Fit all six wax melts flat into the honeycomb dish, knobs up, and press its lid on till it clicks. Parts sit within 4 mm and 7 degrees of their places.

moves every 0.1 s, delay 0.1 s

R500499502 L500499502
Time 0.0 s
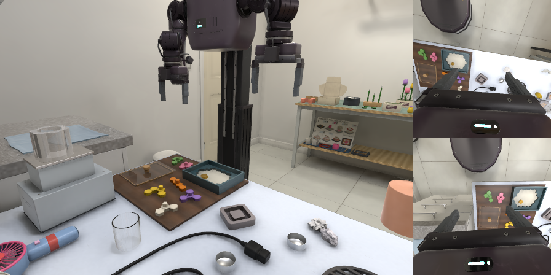C517 R468533476500600500578500437110e465511561 L547519417500600500578500437110e605420452

B501501504
B503505513
L501499501 B505510526
R501500499 B507514539
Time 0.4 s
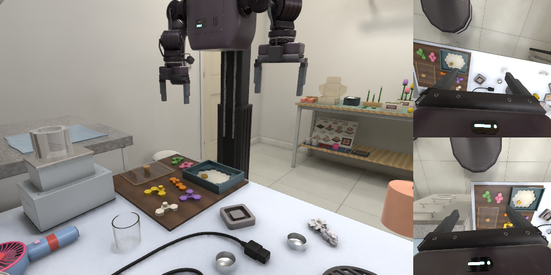C517 R470533474500600500580500439110e465511559 L551519417500600500580500439110e607420453

B509518550
B511522559
B512524566
B512526571
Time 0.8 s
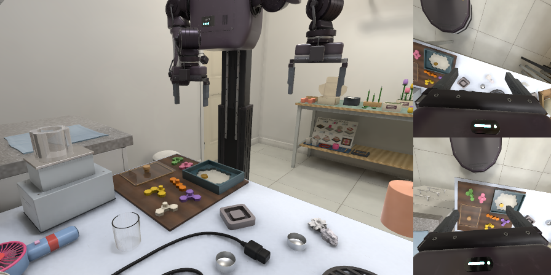C517 R489533457500600500588500453110e469511543 L578520415500600500588500453110e625420459

B513527573
B513527573
B512526571
B511524565
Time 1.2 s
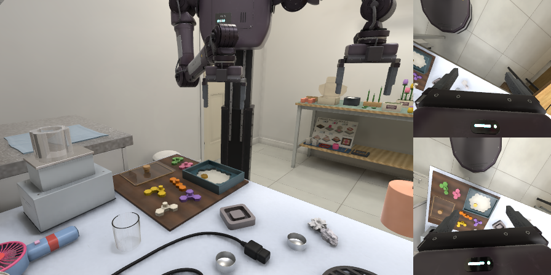C517 R518533441500600500597500474110e478511520 L614520419500600500597500474110e650420473

B510521558
B509517549
B507514538
B505509526
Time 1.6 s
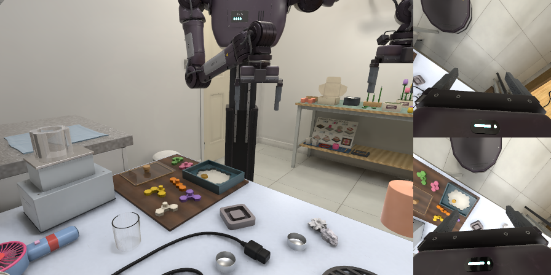C517 R541533433500600500600500491110e490511504 L640520428500600500600500491110e667420488

B503504513
hold
hold
hold
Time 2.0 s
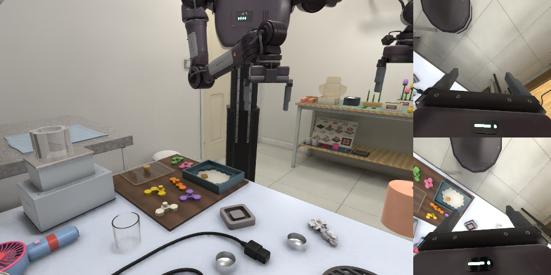C517 R546533432500600500600500495110e494511499 L645519430500600500600500495110e671420492

hold
hold
hold
hold
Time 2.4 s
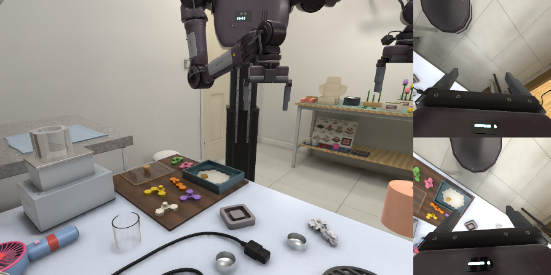C517 R546533432500600500600500494110e494511499 L645520430500600500600500494110e671420492

hold
hold
R498499501500500500460
R492500500500503500460
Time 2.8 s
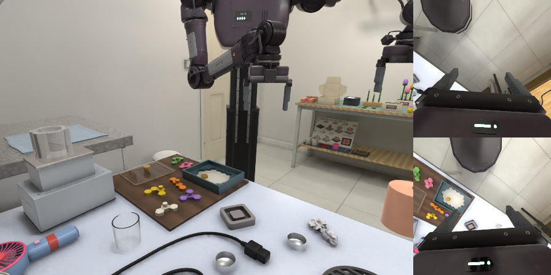C517 R546533432500600500600500494110e494511499 L645519430500600500600500494110e671420492

R484502498499506500460
R475506496499509500500
R467509494500512499500
R461514493500515500460
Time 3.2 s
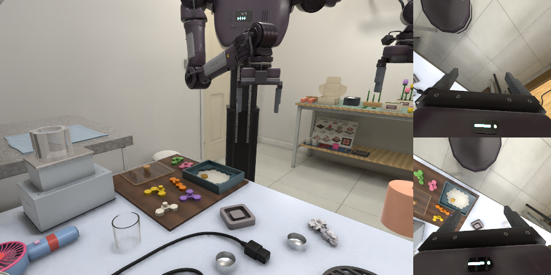C517 R538535430500600500599500483093e491511501 L645520430500600500600500494110e671420492

R459517493500516500460
R458521493500516500460
R458524493500516500473
R457527492500515500500
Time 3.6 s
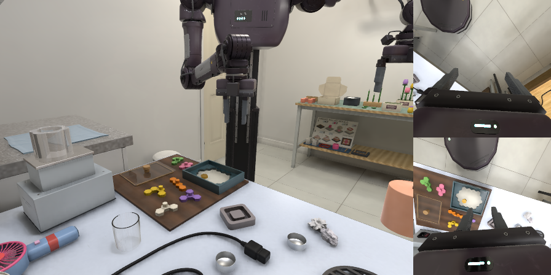C517 R522542427501600500593499463042e485512506 L645519430500600500600500494110e671420492

R458530492500515500500
R458532492499516501500
R458534493499516501500
R458536492499516500500
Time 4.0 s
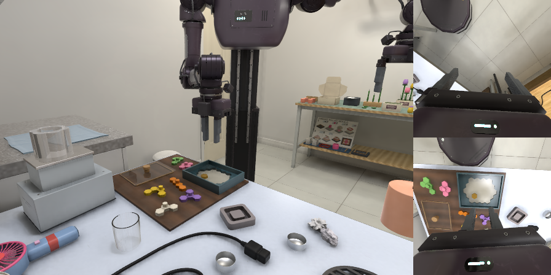C517 R501558422500600500579500439030e484512511 L645519430500600500600500494110e671420492

R459538492500516500500
R461538493500515500500
R465535493499513501500
R473527495499510501500
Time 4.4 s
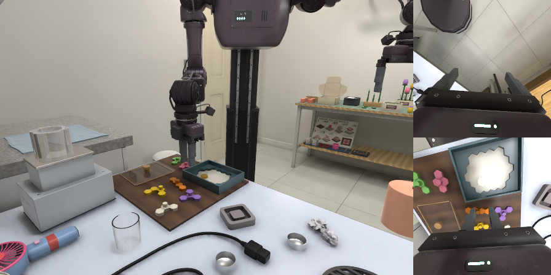C517 R483575419501600500563500422030e488512509 L645519430500600500600500494110e671420492

R481519497499507500500
R490510498499504500500
hold
hold
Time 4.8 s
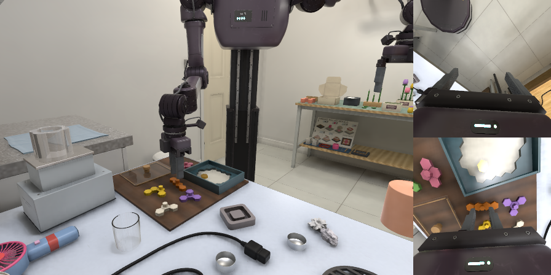C517 R477582417501600500555500417030e489512506 L645519430500600500600500494110e671420492

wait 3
R499499501
R498499501
hold
hold
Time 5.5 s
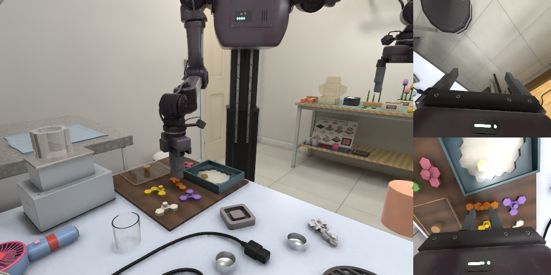C517 R476582417500600499555499417030e489512506 L645520430500600500600500494110e671420492

hold
R500507501
R500515501
R500514501
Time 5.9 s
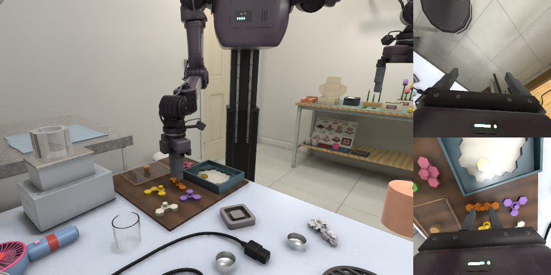C517 R476584417500600499555499417030e489512505 L645519430500600500600500494110e671420492

R500509501
R499504501
R499501501
hold
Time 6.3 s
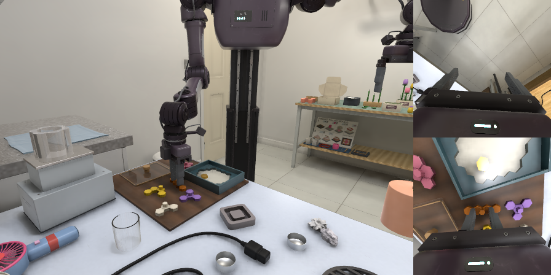C517 R477588417500600499555499417030e490512504 L645520430500600500600500494110e671420492

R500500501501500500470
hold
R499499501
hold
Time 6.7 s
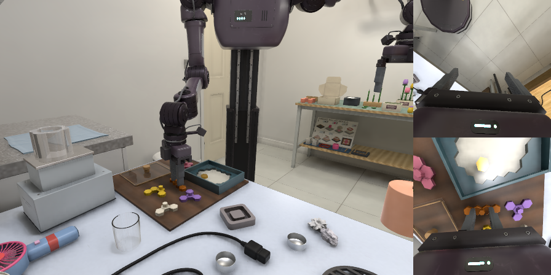C517 R477588417500600500555500417030e490512504 L645520430500600500600500494110e671420492

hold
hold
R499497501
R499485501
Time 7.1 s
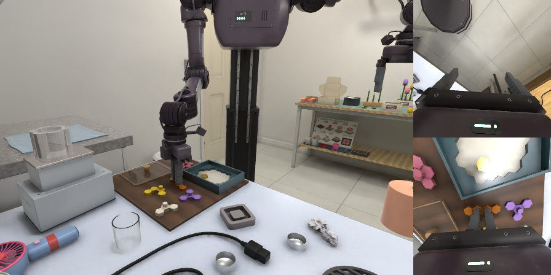C517 R477587417500600500555500417011e490512504 L645519430500600500600500494110e671420492

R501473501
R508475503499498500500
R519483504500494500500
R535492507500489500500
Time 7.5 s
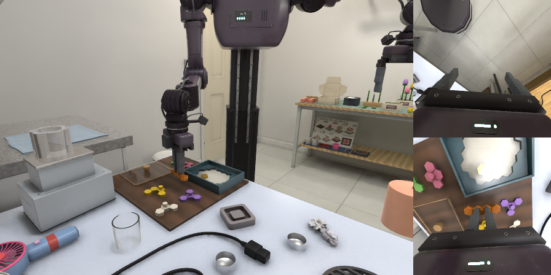C517 R479578418500600499557500418013e489512507 L645519430500600500600500494110e671420492

R545498508500486499500
R539504508500488499500
R526506505500491500500
R512504503
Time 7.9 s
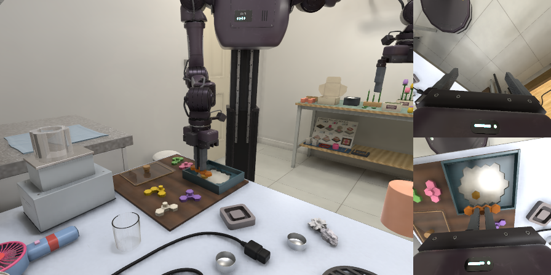C517 R496578421500600500571500430011e489512510 L645520430500600500600500494110e671420492

hold
R499499501500500499500
hold
R500501501
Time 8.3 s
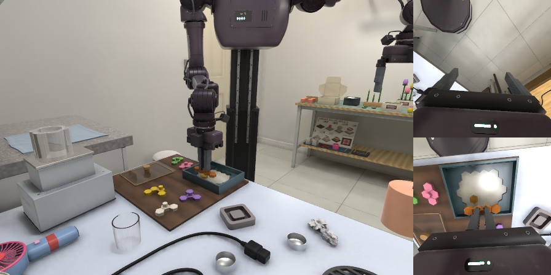C517 R498579421500600500573500432011e489512510 L645519430500600500600500494110e671420492

R500507501
R499512500
R499512500
R500509501
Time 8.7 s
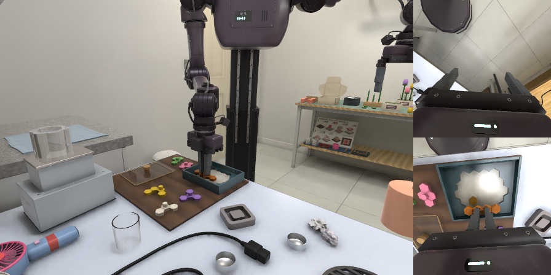C517 R498582421500600500573500432011e490512510 L645519430500600500600500494110e671420492

R500507501
R499505501
R499504501
R499503501
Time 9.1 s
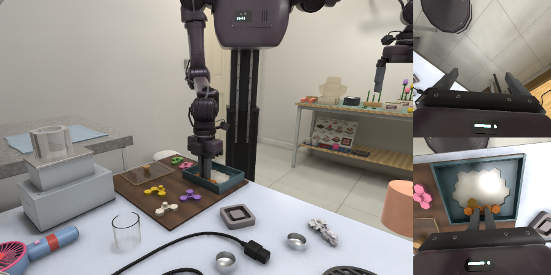C517 R498586421500600500573500432011e491512509 L645519430500600500600500494110e671420492

hold
hold
R499500501500500500510
R499500501500500500508
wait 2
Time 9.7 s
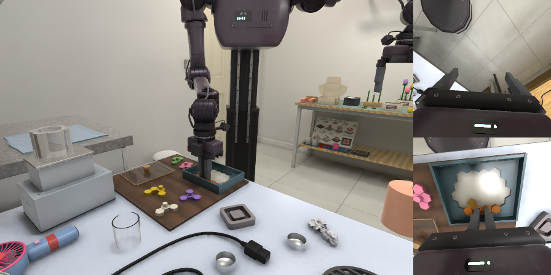C517 R498586421500600500573500432011e491512509 L645519430500600500600500494110e671420492

hold
hold
R499494501
R499483501
